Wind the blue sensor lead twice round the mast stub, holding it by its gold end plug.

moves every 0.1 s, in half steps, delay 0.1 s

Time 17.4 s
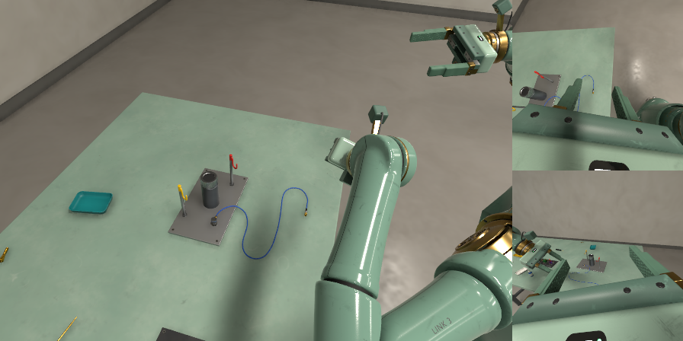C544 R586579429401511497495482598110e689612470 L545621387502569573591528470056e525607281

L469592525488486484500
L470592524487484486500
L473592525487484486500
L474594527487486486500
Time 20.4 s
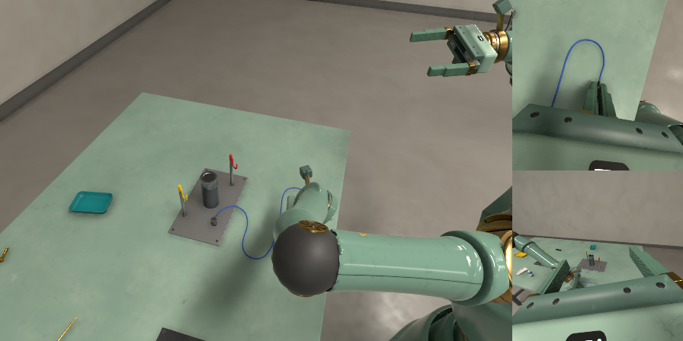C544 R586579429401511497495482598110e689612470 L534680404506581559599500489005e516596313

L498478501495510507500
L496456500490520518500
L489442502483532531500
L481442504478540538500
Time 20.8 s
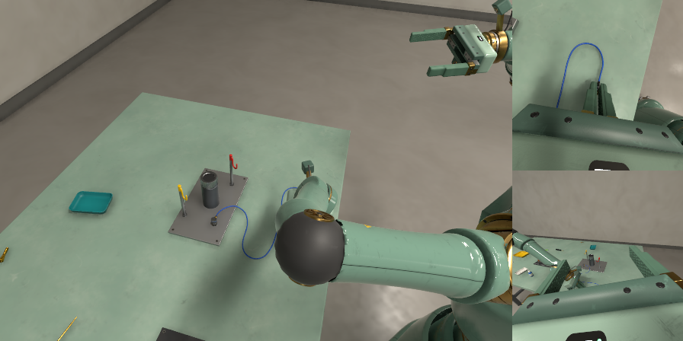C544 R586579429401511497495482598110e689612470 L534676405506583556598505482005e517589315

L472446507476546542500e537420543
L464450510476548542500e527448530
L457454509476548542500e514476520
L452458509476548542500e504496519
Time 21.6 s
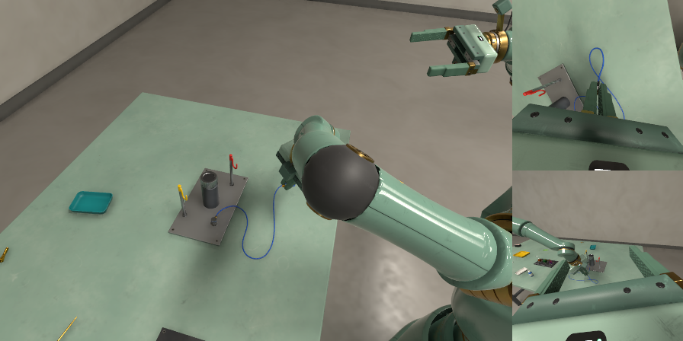C544 R586579429401511497495482598110e689612470 L518657408479593529551536422005e524573327

L440478512477548544500e495512519
L440480512477546544500e496510516
L442482511478544541500e495512512
L450486510481540534500e493514504
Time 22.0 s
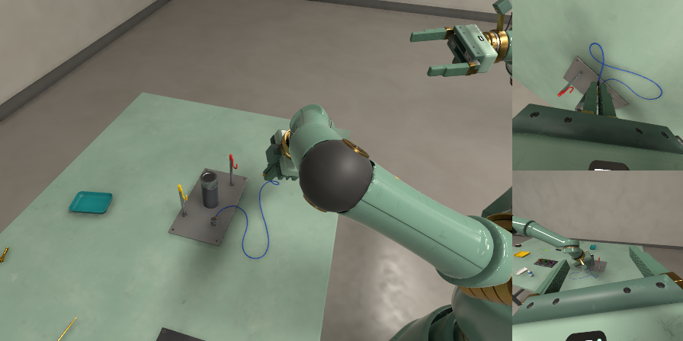C544 R586579429401511497495482598110e689612470 L506652411460589524511530405005e524575331

L469492507488524523500e495510503
hold
hold
L502498499
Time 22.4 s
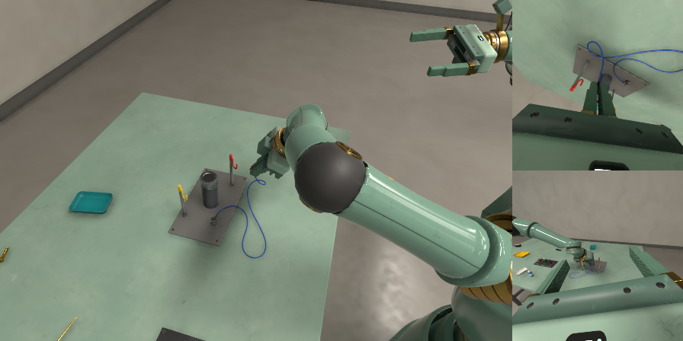C544 R586579429401511497495482598110e689612470 L499651412449583524489521403005e523577332

hold
hold
hold
L471502510501500502500
L439504522502500503500
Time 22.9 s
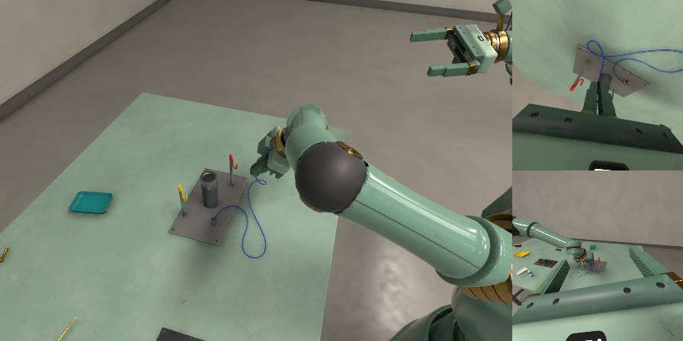C544 R586579429401511497495482598110e689612470 L499651412449583524489521403005e523577332

L422508529502498503500
L421504532503498505500
L425502535503498505500
L430500534503498505500
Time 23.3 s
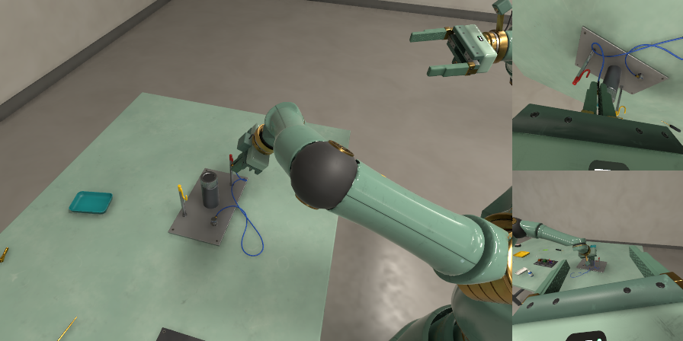C544 R586579429401511497495482598110e689612470 L485652418448582524489522403005e522581337

L429500530501498506500e498530536
L429498521501496506500e497532530
L429498505503496505500
L432496487502496503500
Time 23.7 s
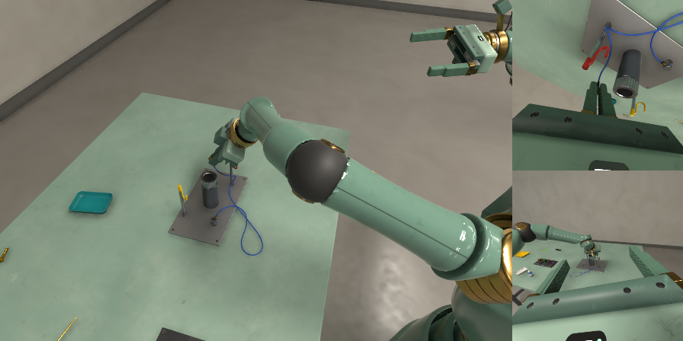C544 R586579430401511497495482598110e689612470 L470652424445580523491522403005e521587345

L441498463501494502500
L455500447501494502500
L475498434500494500500
L495498429499494498500
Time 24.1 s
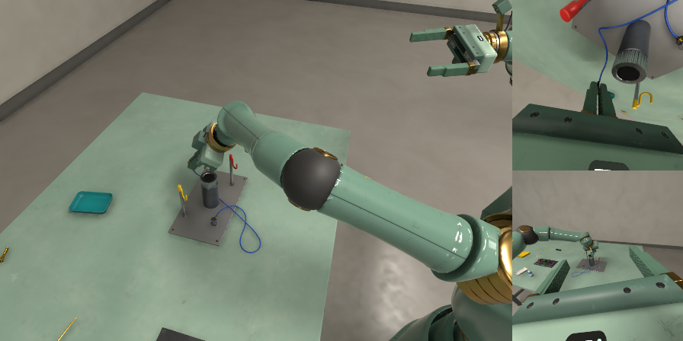C544 R586579430401511497495482598110e689612470 L457652418442579522494523403005e520590342

L517498430500494496500e490490432
L534500436
L550500447500498496500
L561500457497498495500
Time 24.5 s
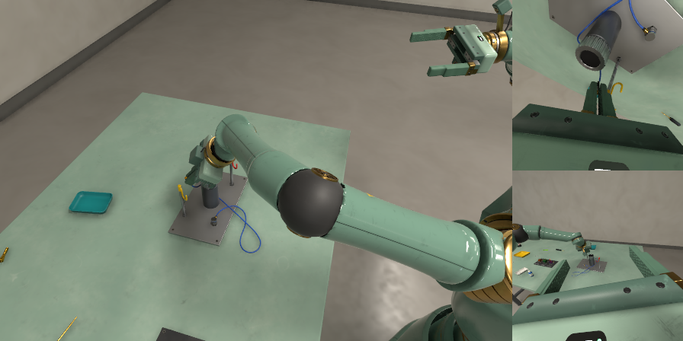C544 R586579429401511497495482598110e689612470 L459652404443580520497523403005e518587328

L568500474497500495500
L572500493497502495500
L569498515498506497500
L562498535499508498500e504490523
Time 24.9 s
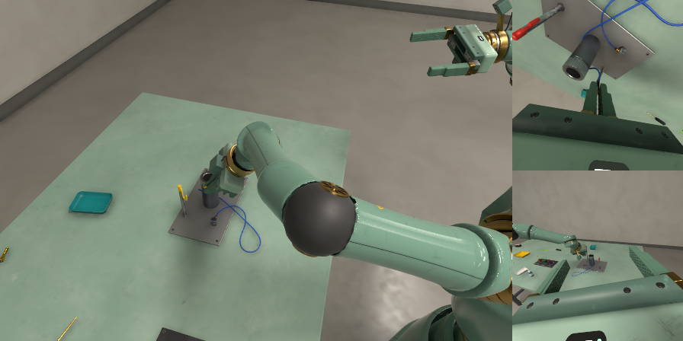C544 R586579429401511497495482598110e689612470 L473652398445581520498522403005e519584320

L546498552499506498500e504494542
L526500564500506500500
L504498570501506502500
L488498570502506503500
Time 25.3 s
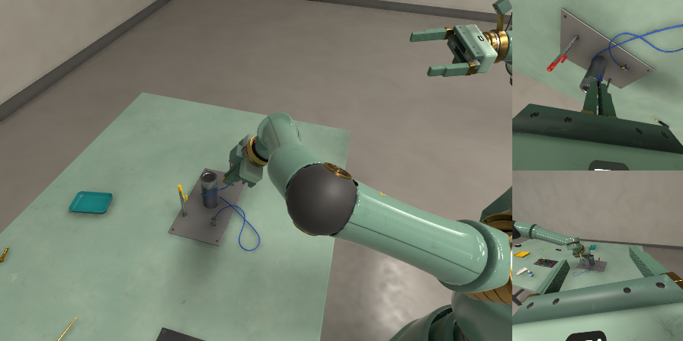C544 R586579429401511497495482598110e689612470 L482652408447582521494521402005e520582328

L468496565
L453498555503502505500
L440496540503500505500
L433496523503498505500
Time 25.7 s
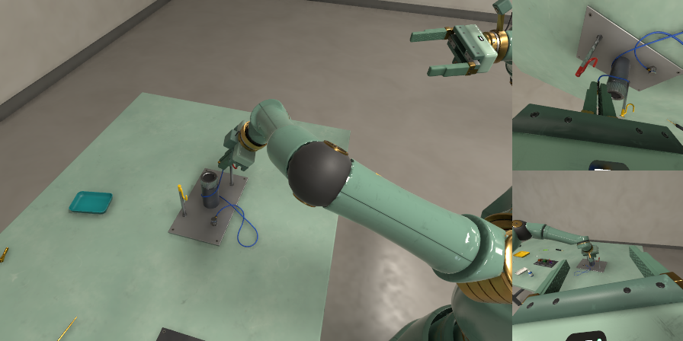C544 R586579429401511497495482598110e689612470 L477652421446581523491522403005e521584341

L429496502503498505500e491530512
L431498485503496505500
L438498462502494503500
L453496447501494502500
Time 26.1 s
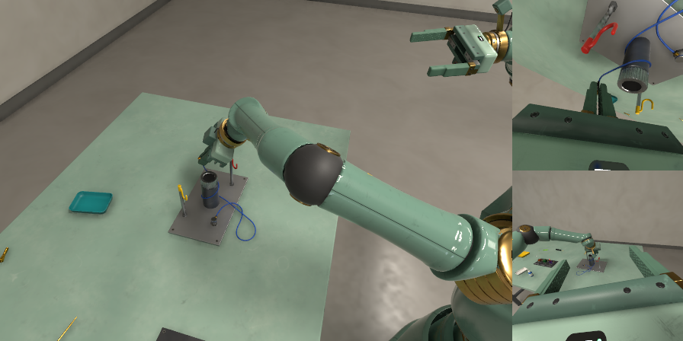C544 R586579430401511497495482598110e688612470 L463652423443579523492523403005e520590345

L475498434500494500500
L495500429499494498500
L517500430
L535500433500496496500e494488430
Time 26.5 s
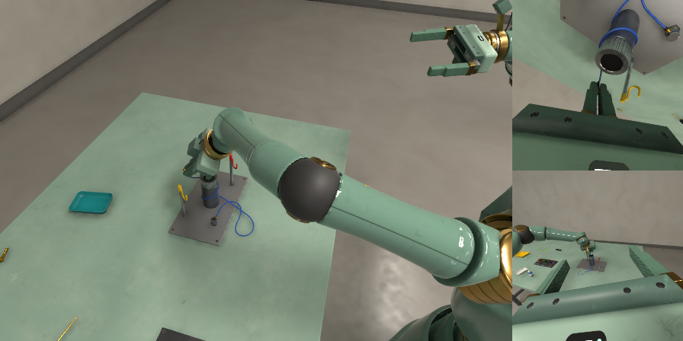C544 R586579429401511497495482598110e688612470 L456652411442579521496523403005e518589336

L553502441501494495500e496492430
L564502451505488493500
L568506465517468485500
L564506479530448476500
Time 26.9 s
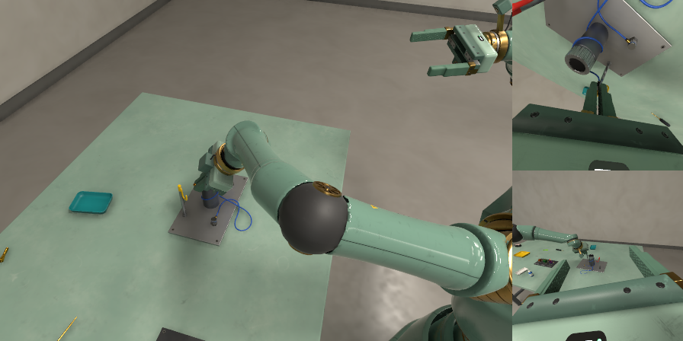C544 R586579429401511497495482598110e689612470 L466652399444580521501526403005e518587321

L562504491537440472500
L562506496539436472500
L564506502538436471500e494520482
L565508504540438470500e494522482
